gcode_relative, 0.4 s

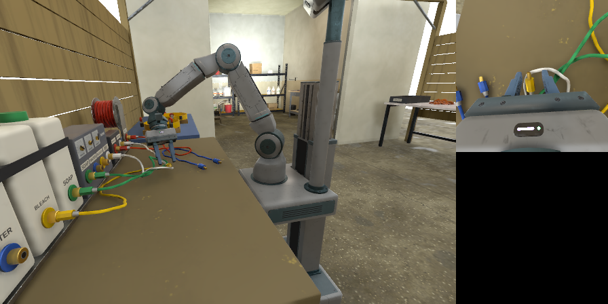R 491 22 76, -15 51 -85, 96 29 1, 42. Base. Camera 410 800 350, -19 -93 -32, -98 21 -3

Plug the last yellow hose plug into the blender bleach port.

G91 G1 X0.7 Y-0.8 Z-0.3 A0.6 B0.1 C0.3 S33.7
